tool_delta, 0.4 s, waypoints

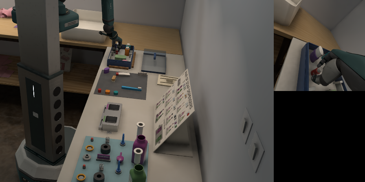R -59 979 2233, 2 100 -1, 64 0 77, 17, tips 15 24 124, 15 69 126, 6 44 72. Base. Camera 1026, 5 51 86, 100 -10 0

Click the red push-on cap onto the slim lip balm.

R496496475499500500500t500500500i500500500m500500501
